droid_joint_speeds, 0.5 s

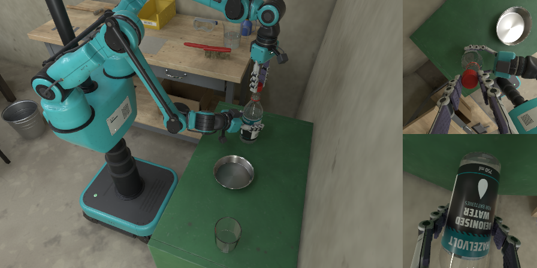R joints -10 56 156 54 46 -63, 699 93 96, 58 70 -42, -77 64 0, 73. L joints -8 42 97 0 90 163, 689 92 274, 0 0 -100, -42 -91 0, 33. Torso joints 259. Camera 770 -707 847, -24 64 -73, 94 35 0

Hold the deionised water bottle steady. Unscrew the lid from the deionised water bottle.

[0.00, 0.00, 0.00, 0.00, 0.00, 0.00, 0.46, 0.22, -0.03, -0.03, 0.00, 0.00, -0.22, 0.80, 0.000]
